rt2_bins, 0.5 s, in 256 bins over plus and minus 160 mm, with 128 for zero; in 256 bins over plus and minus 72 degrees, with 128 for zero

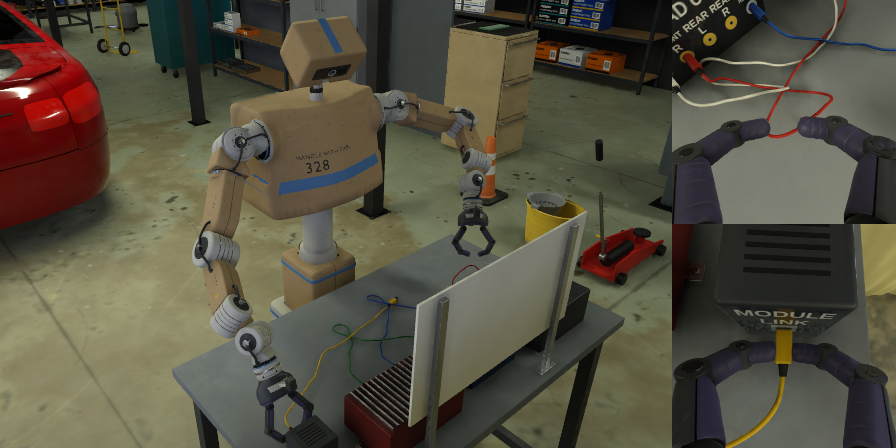R 565 -479 34, 61 2 -79, 3 -100 0, 8, tips 0 -13 130, 0 12 130. L 384 311 102, 48 -40 -78, -64 -77 0, 22, tips 0 19 130, 0 -19 131. Base. Camera 1334 -967 1054, -69 54 -48, 62 79 -1

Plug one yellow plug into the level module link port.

0 122 127 125 128 128 128 255 128 128 128 128 128 128 129 128 128 128 128 128 211 128 128 128 128 128 128 128 128 128
